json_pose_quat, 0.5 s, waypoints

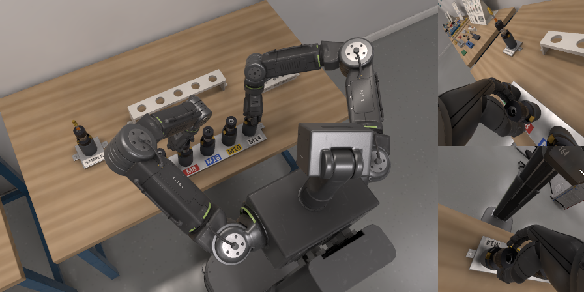R 460 -132 152, 27 -11 -96, -89 36 -29, 43, tips 13 11 104, 20 67 105, 5 67 105, -8 33 55, -18 32 50. L 463 138 152, -6 -29 -96, -20 -93 29, 43, tips 13 -11 105, 20 -67 105, 6 -67 106, -9 -33 56, -18 -33 50. Base. Camera -79 367 1284, 38 -26 -89, -48 -87 5
{"right": {"position": [0.460, -0.132, 0.152], "rotation": [0.083, -0.553, 0.820, -0.121], "gripper": 0.043, "thumb": [0.013, 0.011, 0.104], "index": [0.020, 0.067, 0.105], "middle": [0.005, 0.067, 0.105], "ring": [-0.008, 0.033, 0.055], "little": [-0.018, 0.032, 0.050]}, "left": {"position": [0.463, 0.138, 0.152], "rotation": [0.148, 0.983, -0.106, -0.013], "gripper": 0.043, "thumb": [0.013, -0.011, 0.105], "index": [0.020, -0.067, 0.105], "middle": [0.006, -0.067, 0.106], "ring": [-0.009, -0.033, 0.056], "little": [-0.018, -0.033, 0.050]}, "base": [0.000, 0.000, 0.000]}

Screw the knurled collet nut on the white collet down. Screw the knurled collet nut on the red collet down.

{"right": {"rotation": [0.082, -0.549, 0.823, -0.122], "gripper": 0.034, "thumb": [0.013, 0.013, 0.105], "index": [0.020, 0.061, 0.105], "middle": [0.005, 0.061, 0.105], "ring": [-0.009, 0.034, 0.054], "little": [-0.018, 0.033, 0.050]}, "left": {"position": [0.463, 0.138, 0.153], "rotation": [0.147, 0.983, -0.109, -0.015], "gripper": 0.032, "thumb": [0.013, -0.016, 0.105], "index": [0.020, -0.062, 0.105], "middle": [0.006, -0.060, 0.106], "little": [-0.017, -0.033, 0.050]}}
